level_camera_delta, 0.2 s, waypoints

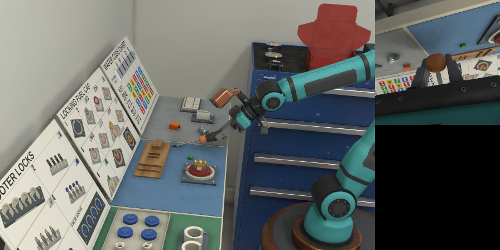R 155 757 1607, -70 71 7, -10 0 -99, 32. Camera 1627, 2 41 91, 100 -5 0

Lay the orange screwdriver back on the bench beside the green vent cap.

R506535499500500499496
